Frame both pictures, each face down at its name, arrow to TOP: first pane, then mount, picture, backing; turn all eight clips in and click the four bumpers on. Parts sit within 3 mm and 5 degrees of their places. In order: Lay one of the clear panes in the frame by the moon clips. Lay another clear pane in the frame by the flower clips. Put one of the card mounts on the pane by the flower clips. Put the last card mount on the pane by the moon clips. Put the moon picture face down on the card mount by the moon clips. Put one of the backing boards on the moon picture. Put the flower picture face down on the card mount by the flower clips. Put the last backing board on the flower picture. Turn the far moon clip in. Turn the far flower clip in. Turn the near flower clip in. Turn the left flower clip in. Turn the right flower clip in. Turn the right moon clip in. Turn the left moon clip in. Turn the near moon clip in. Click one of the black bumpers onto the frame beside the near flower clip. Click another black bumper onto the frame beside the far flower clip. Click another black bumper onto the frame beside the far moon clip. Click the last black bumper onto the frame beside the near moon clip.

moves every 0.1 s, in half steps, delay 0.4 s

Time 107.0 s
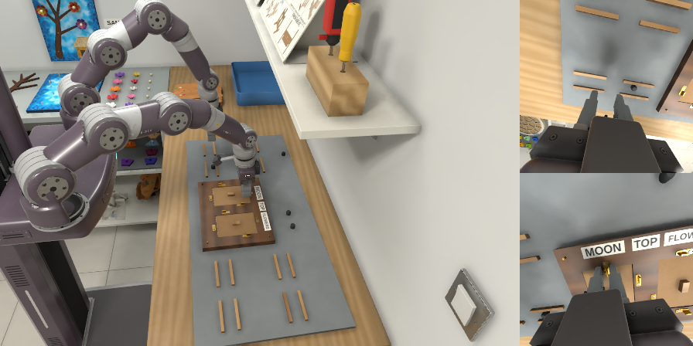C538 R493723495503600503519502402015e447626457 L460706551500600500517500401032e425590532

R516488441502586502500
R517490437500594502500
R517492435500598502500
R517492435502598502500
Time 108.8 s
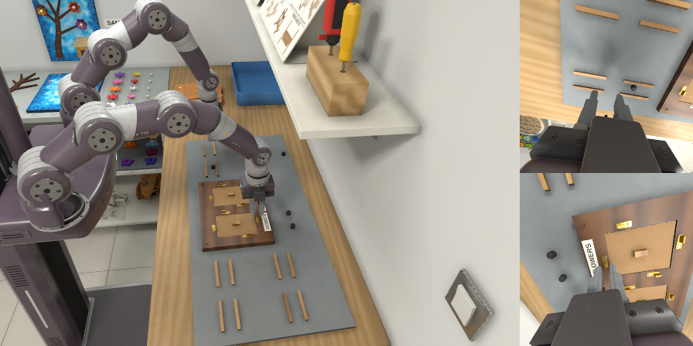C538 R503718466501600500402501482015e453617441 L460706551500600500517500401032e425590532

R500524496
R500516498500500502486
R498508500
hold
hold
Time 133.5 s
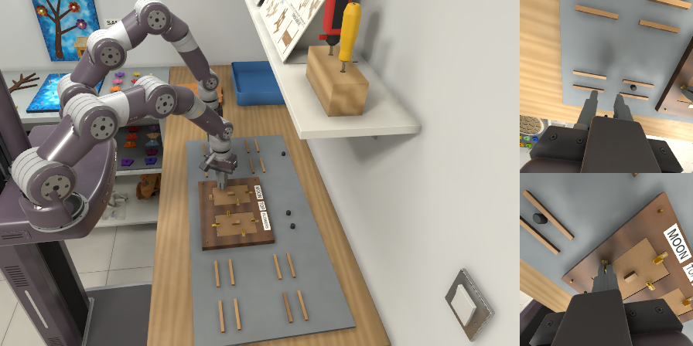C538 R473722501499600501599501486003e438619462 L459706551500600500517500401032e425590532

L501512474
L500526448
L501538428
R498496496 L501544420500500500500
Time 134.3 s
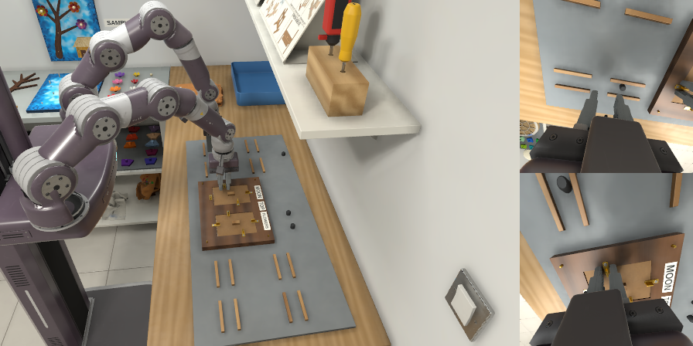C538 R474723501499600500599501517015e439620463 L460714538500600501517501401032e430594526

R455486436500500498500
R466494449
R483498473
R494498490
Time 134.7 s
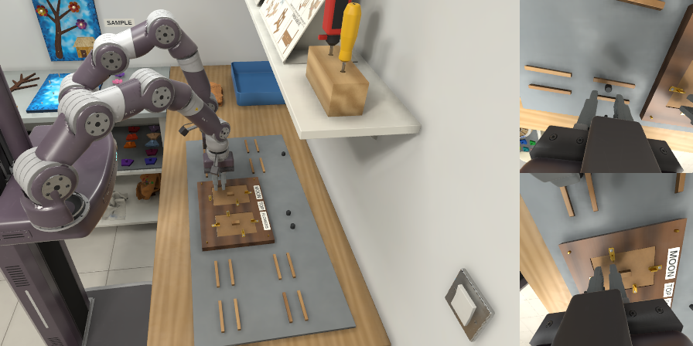C538 R469719494499600500599501517015e437612460 L460718533500600500517500401032e433597523

hold
L498498498
hold
hold
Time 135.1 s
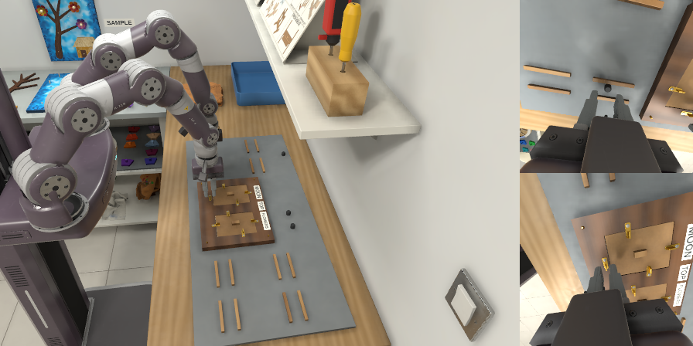C538 R464717485500600500599500517015e434605455 L460719533500600500517500401032e433597523

hold
hold
R500512496502500502500
R500524492
R498526492500498502500
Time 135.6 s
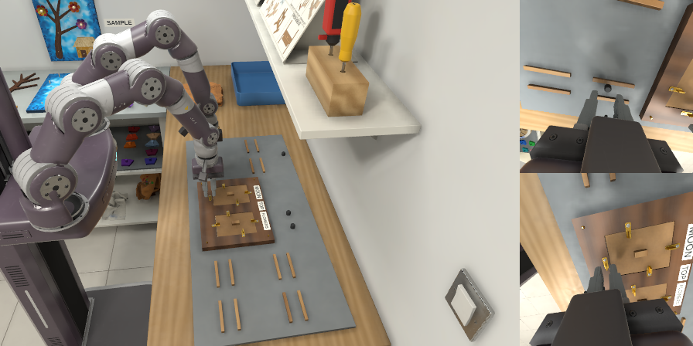C538 R464717485500600500599500517015e433605455 L460719533500600500517500401032e433597523

R498516496500498500486
R498508498
hold
hold
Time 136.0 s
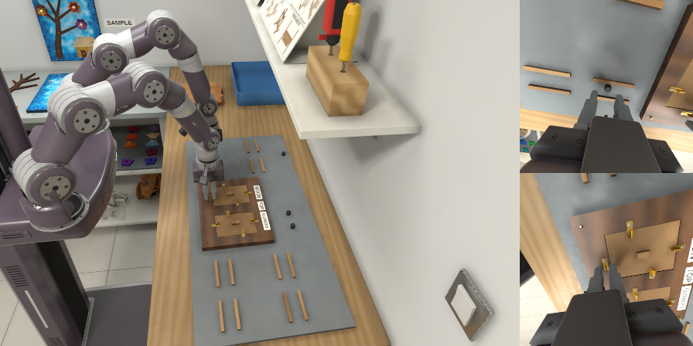C538 R464721484499600500599501517015e435606455 L460719533500600500517500401032e433597523

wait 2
R498502498500498500500
R500504498500490500500
R502508500500472500500
R506508502500436500500
R510508506500402500500 L500502498
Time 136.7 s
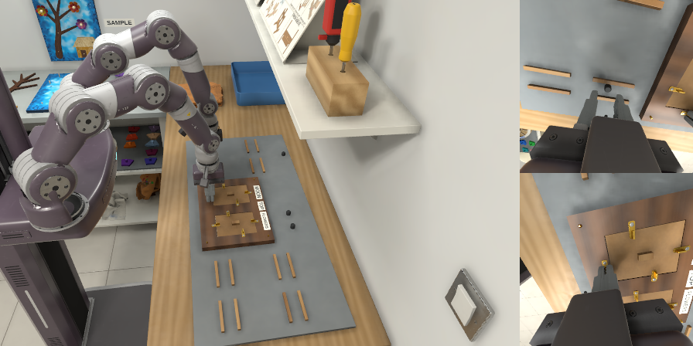C538 R464722484499600500598501518003e435608456 L460719533500600500517500401032e433597523

R510508508500386500500 L502516498500498502500
R508508510500382498500 L502530496
R505508512502382498500 L502528496
R501508512502388498500 L500520498
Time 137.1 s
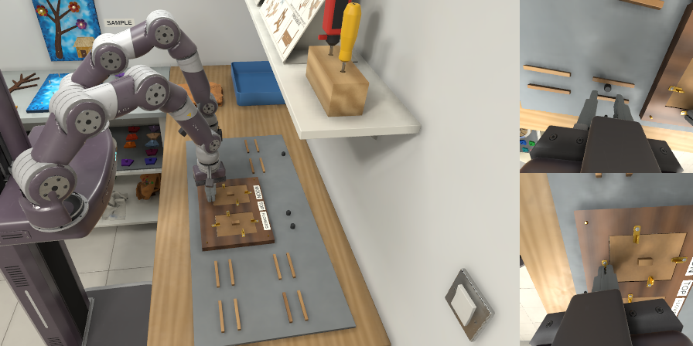C538 R465722485499600500587501548003e436609456 L460719533500600500517500401032e434598523

R498508510500408500500 L500516498
R496508506500432500500 L498514498
R496508500500462500500
R496508498500486500512 L498500498500500500468
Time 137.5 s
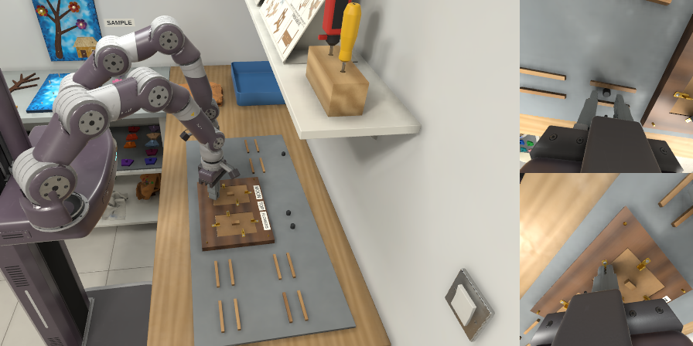C538 R467722488499600500522500597003e437611457 L461724532499600500518500402032e436602524

hold
hold
hold
R498500498
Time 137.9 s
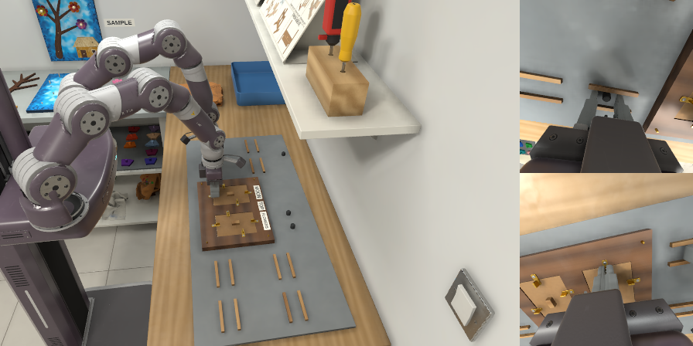C538 R467722490499600500483500599003e436611458 L461727532499600500518500402032e437604524

hold
R500496496502502500518 L500494498
R505482484502514500500 L500474494
R513466469502530502500 L499452484500502498500
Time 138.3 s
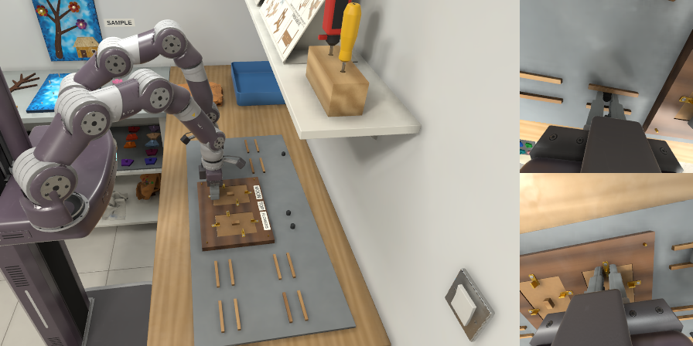C538 R467723489499600500482500598015e437612458 L461727532499600500518500402014e437604524

R522460449502554502500 L502452450500506498500
R531462431502572504500 L502466416500508500500
R539466418504584504500 L506476396500510502500
R542466414504590504500 L507482390498512502500
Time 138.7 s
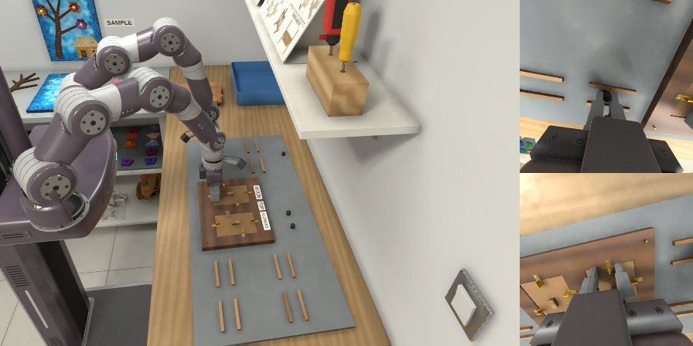C538 R468720486498600501492499600033e437609455 L461722531500600500517500402014e435600522

R540468414504592504500 L505486390498512500500
R541470416504592504500 L503486390498512500500
R540474414504592502500 L503486390498512500500
R542476414504592502500 L505488390498512500500
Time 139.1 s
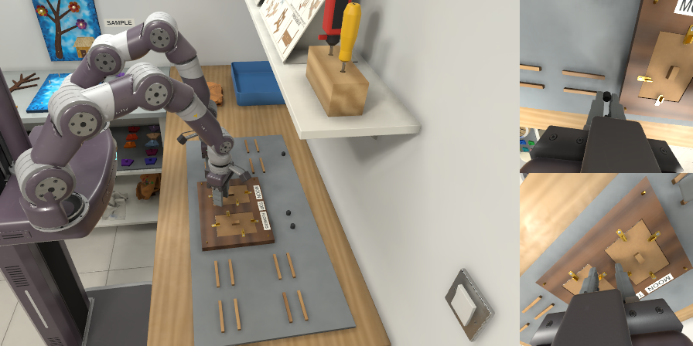C538 R475714473497600505541497591033e440603447 L462716514500600501511501401014e434595512

R542478414504592502500 L507490390498512500500
R542480414504592502500 L505492390498512500500
R542482414504592502500 L505494390498512500500
R545484416504592500500 L505496388498512500500
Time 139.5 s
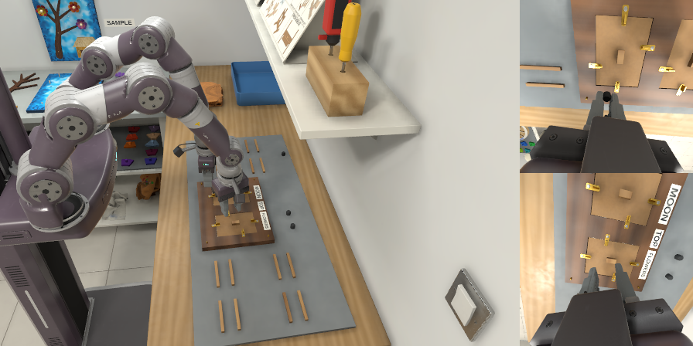C538 R486707453500599510593496537033e443597431 L464713489500600501502501400014e433594493

R545488416504592498500 L505498388498512500500
R544490414504592498500 L505498390498512498500
R542492414504592498500 L505500392498510500500
R542494414504592498500 L506502398498510500500
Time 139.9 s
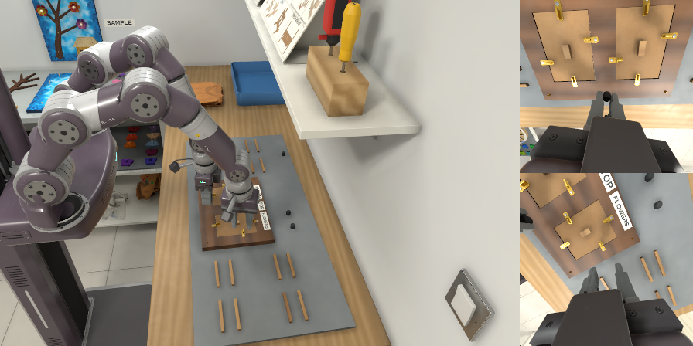C538 R494704437505599512598498479033e445595422 L465712469499600501494501400014e431595482

R541496420504586498500 L503514426498508500500
R535500428502576498500 L500524460
R524512453500552498500 L499520484
R513524475500528498500 L500510496
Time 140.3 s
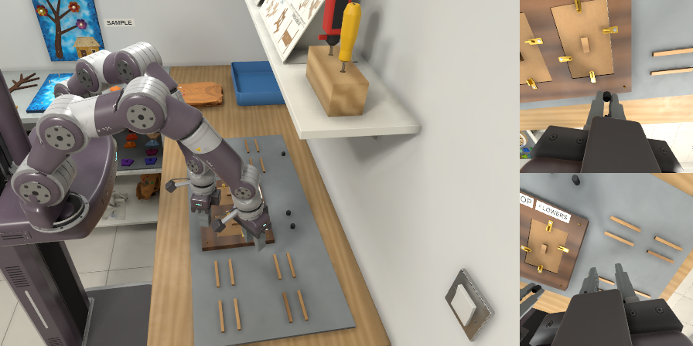C538 R505702417513599508556499417033e448596411 L467712443499600501485501401014e429602466

R504518492500512498500
R500508498
hold
hold
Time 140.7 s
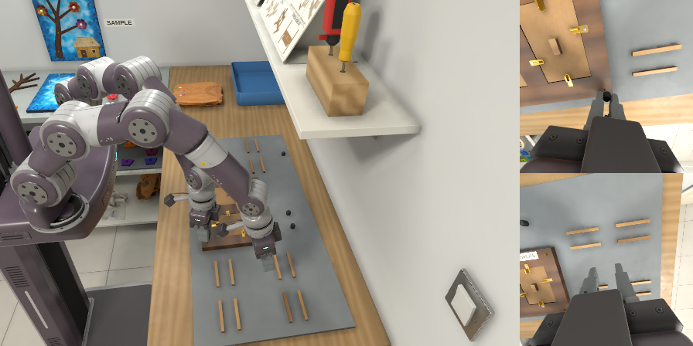C538 R511705406516599504518501402033e451600406 L467716437499600500484500401014e430606463

hold
hold
hold
R496496506 L496498504
hold
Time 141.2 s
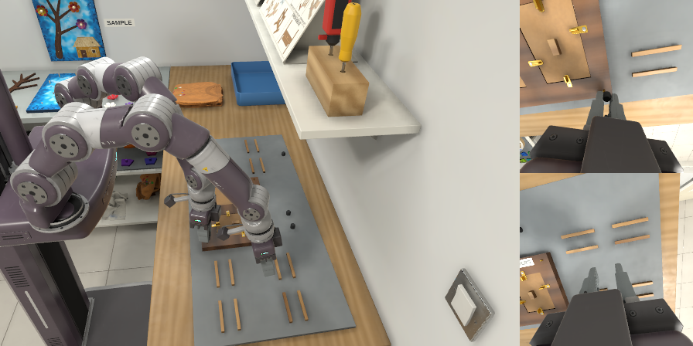C538 R511707405517598504517501401033e451601406 L468716437499600500484500401014e430606463

hold
L498498502
hold
hold
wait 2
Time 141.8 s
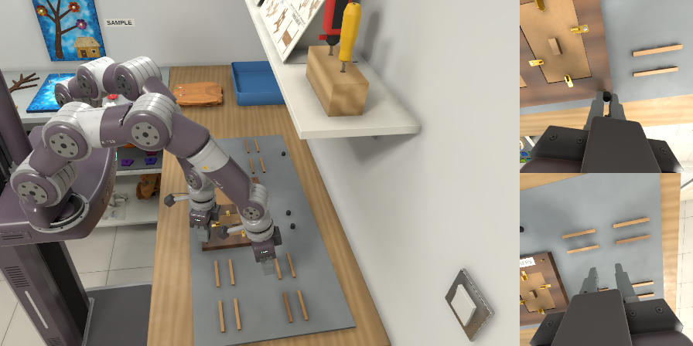C538 R511706406517598504517501401033e451601406 L467716438499600500484500401014e430606463

hold
L494508506498502498500
L492518510498504498500
L494514508
hold
L498504502
L498508502
L498510502
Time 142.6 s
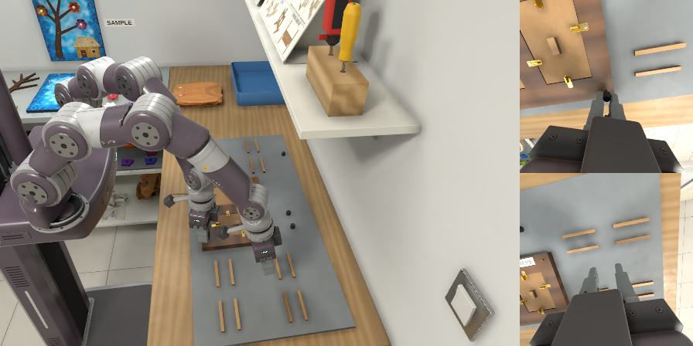C538 R511706406517598504517501401033e451601406 L467719439500600499482499402014e430607463

L498508502
L498510500
L498514502
L498516502
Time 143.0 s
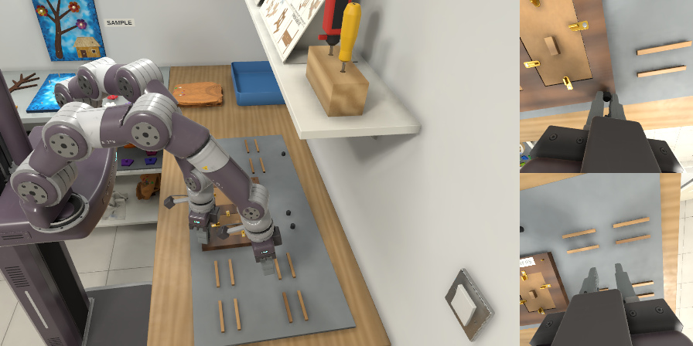C538 R511706406517598504517501401033e451601406 L467720439500600499482499402014e431608463

L498520502
L498526502
L498530502
hold
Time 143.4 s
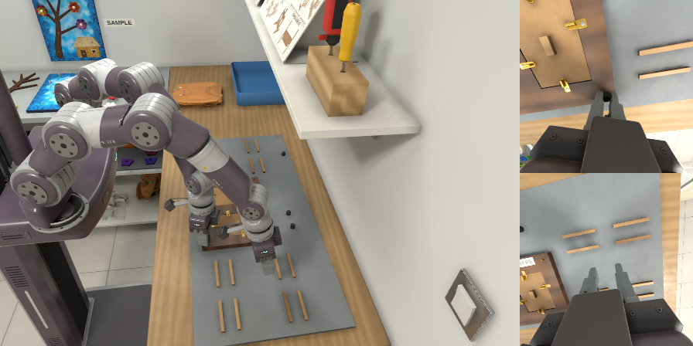C538 R511706406517598504517501401033e451601406 L467722439500600499482499402014e431609462

L498522502
L498512502
L498502502
L498496502
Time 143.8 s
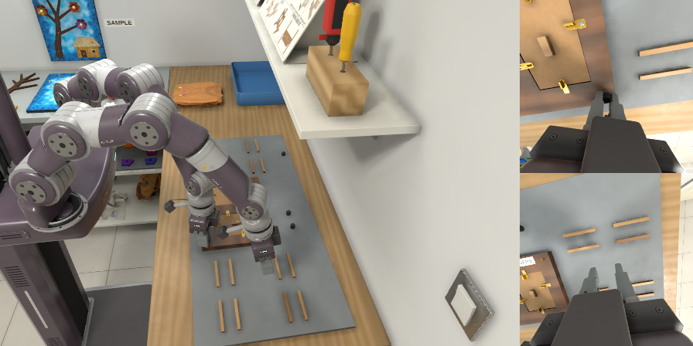C538 R510706406517598504517501401033e451601406 L467723439501600499482500402014e431611462

L500490502
L498488502
hold
L498494502
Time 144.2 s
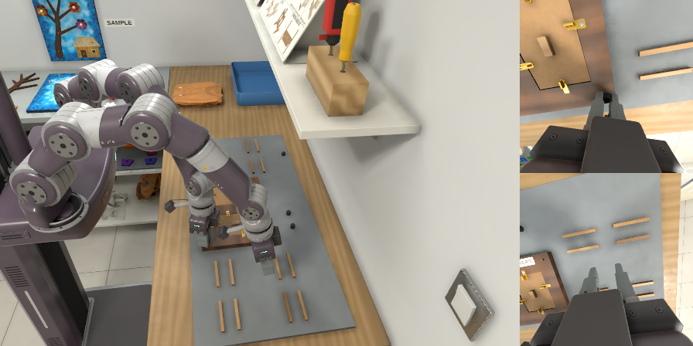C538 R511707406517598504517501401033e451601406 L467723439500600500482500402014e431610462

hold
hold
hold
hold
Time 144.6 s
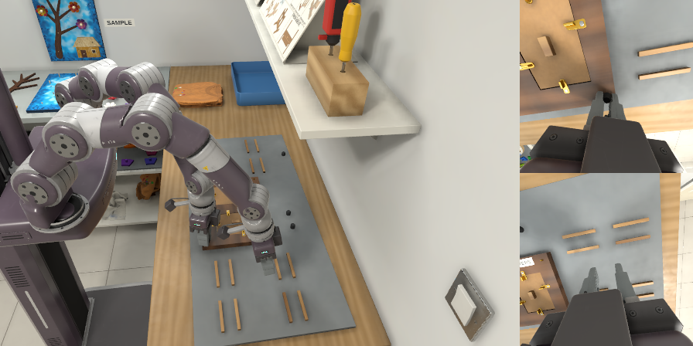C538 R511706406517598504517501401033e451601406 L467722439500600499482499402014e431609462

L498502502
R500498508 L498506502500500500512
R514502535500498498500
R527506567500496496500
R536508589500492494500
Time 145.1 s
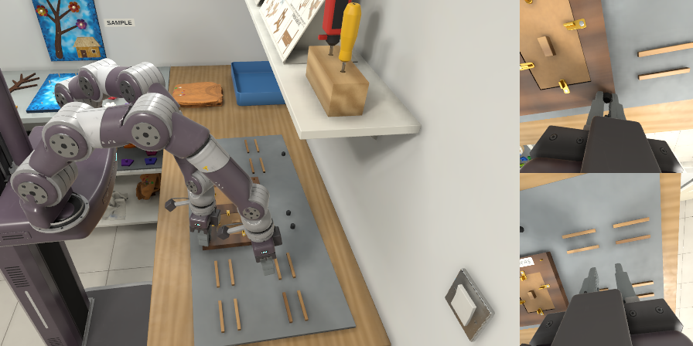C538 R511706406517598504517501401033e451601406 L467722439500600499482499402014e431609462

R540510600502492494500 L498496504500500498506
R542510604502492494500 L502480510500498498500
R543510606502492494500 L509462524500496496500
R543512606502490492500 L528466553500494492500
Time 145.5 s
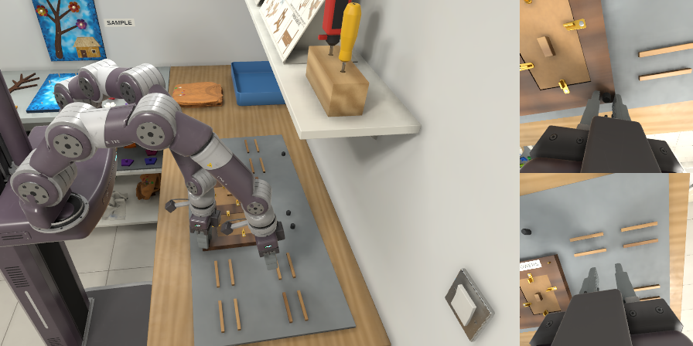C538 R514707413518598504518500402033e453603410 L467723439500600500482500402026e431610462

R543514606502490492500 L543480580499490488500
R544514604504492494500 L552490596499488486500
R542516598504492494500 L554490600501488484500
R529522571502494494500 L552490600501488484500
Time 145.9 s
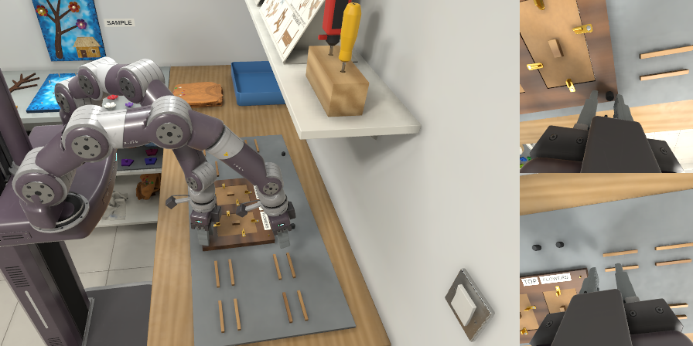C538 R523710434521598505524500403033e457610421 L468719441502600499483500401032e431607464

R514528539 L552490598501488484500
R505520516502498496500 L552492598501488484500
R500508506502498498500 L554492600501488484500
L554492600501488484500
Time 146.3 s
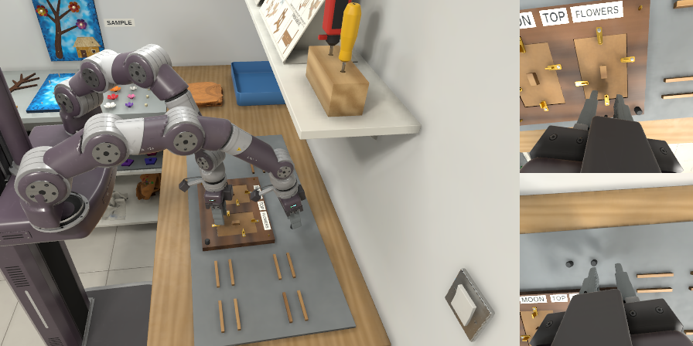C538 R533714458525597508531500405033e460627434 L480716462512599500492501400032e435602479

L554492600503488484500
R498498500 L554492600503488484500
L554492600503488484500
L556492600501488484500
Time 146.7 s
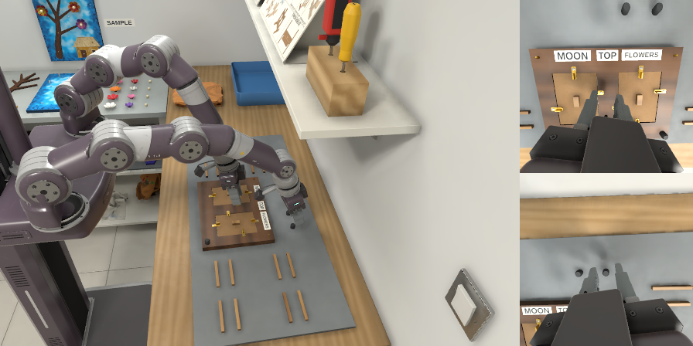C538 R534718461526596509532500405033e461630435 L491715483523597501500501400032e438602491

L556494602501486484500
L554494602503486484500
L554494602503488484500
L554494602503488484500
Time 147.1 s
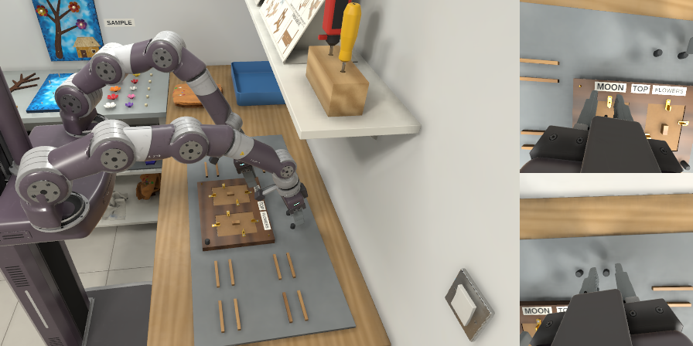C538 R534718461526596509532500405033e461630435 L503713504533594505509502400032e441604503

L554496602503488484500
L556494602503488484500
L554496602503488484500
L552496600503488482500
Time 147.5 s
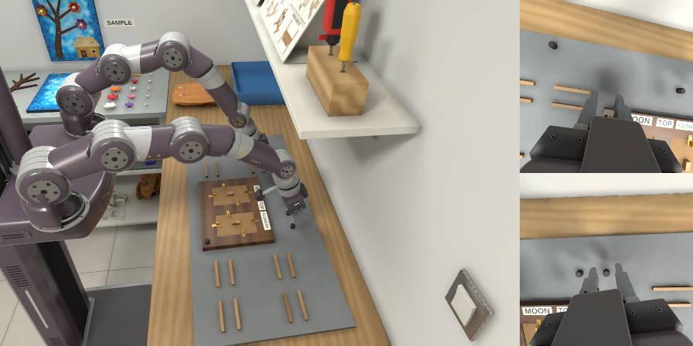C538 R534718461526596509532500405033e461630435 L513713522541591508517501402032e442608511

L550498594503488484500
L535510567503492488500
L520522537504494492500
L509518516
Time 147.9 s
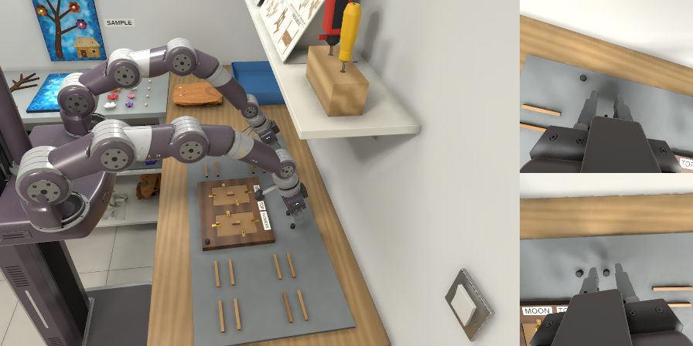C538 R534718461526596509532500405033e461630435 L524712543550586514526501403032e444617522

hold
L498500500
hold
hold
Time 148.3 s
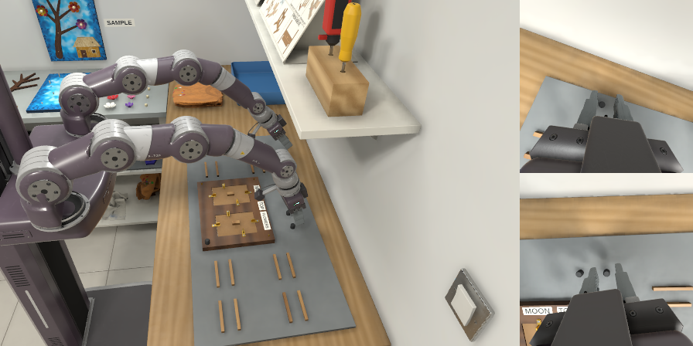C538 R534718461526596509532500405033e461630435 L532716559555581519532500405032e446630528

hold
hold
hold
R498498496 L498496494
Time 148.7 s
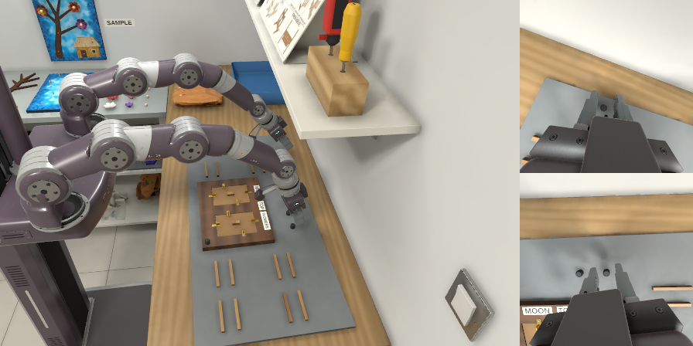C538 R534718461526596509532500405033e461630435 L533716559556581519532500405032e446630529

hold
R496498496
hold
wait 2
R498498498
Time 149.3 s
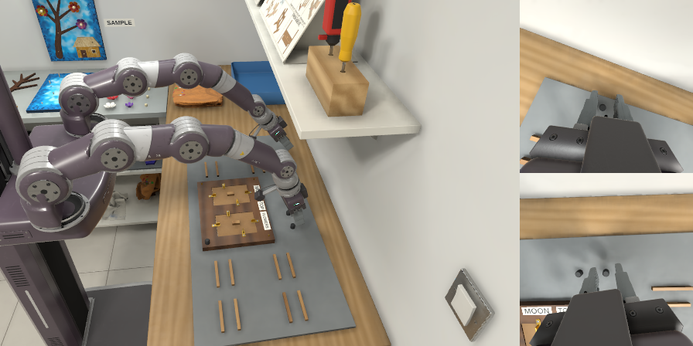C538 R534718461526596509532500405033e461630435 L533716558556581519532500405032e446630528

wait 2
R494514502
R490530504
R490534504
R494522502
R496516500
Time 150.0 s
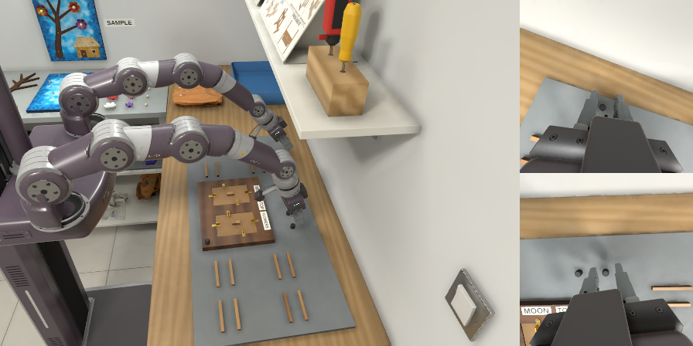C538 R534718461526596509532500405033e461630435 L533716558556581519532500405032e446630528

R496512498
R498506498
hold
hold
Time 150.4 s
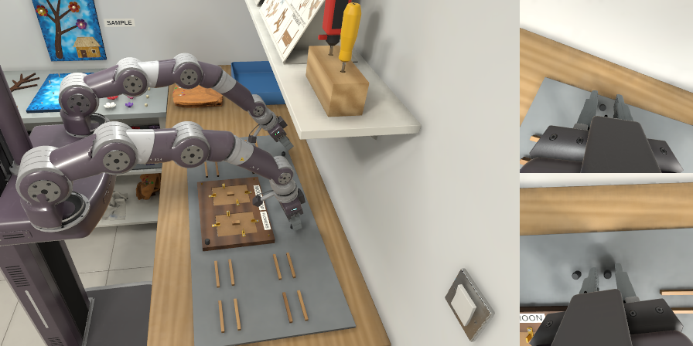C538 R533725462526596509532500405033e461634436 L533716558556581519532500405032e446630528

R496498498
R496498498500500500468
hold
hold
hold
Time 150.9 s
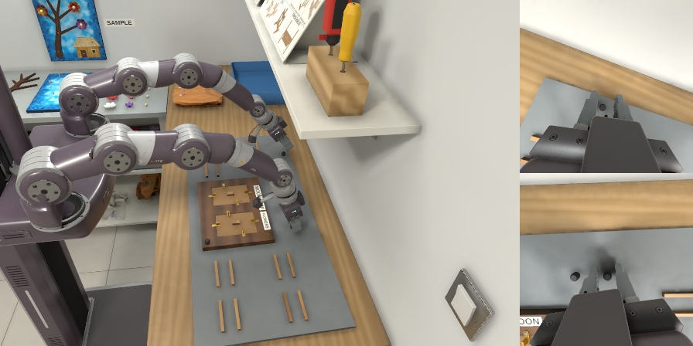C538 R533726462526596509532500405033e461636436 L533716558556581519532500405032e446630528

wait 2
R496476498
R492454494500496500500
R477444483500486500500
R457452470500476500500
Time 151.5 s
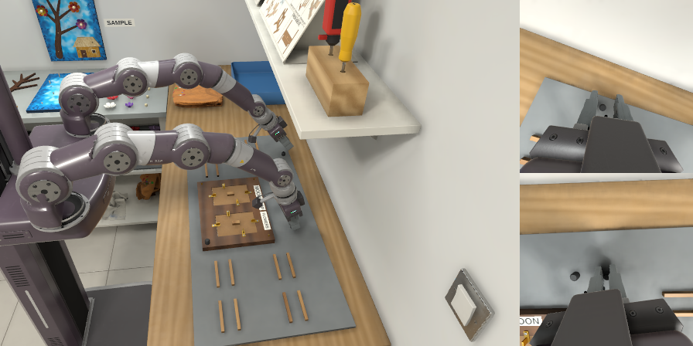C538 R533726462526596509532500405014e461636436 L533716558556581519532500405032e446630528

R444462462500472502500
R438474457500468502500
R438486457500466502500
R442494458498468502500
